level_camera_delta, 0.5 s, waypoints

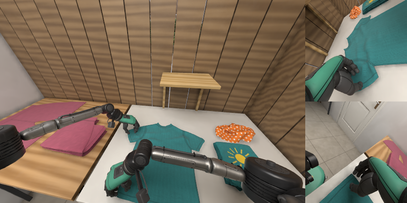R -132 504 147, 0 100 -1, -98 0 -22, 25, tips 15 27 125, 21 66 125, 4 67 125, -12 67 122, -28 69 109. L -139 508 441, 0 100 -1, -95 0 -31, 25, tips 15 -26 125, 21 -67 125, 4 -67 125, -12 -67 122, -28 -69 109. Base. Camera 1342, -1 54 84, 100 2 0

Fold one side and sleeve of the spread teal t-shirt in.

R498519501500498500500t500500500i500500500m500500500r500500500l500500500 L497518499500499501501t500500500i500500500m500500500r500500500l500500500 B500500500
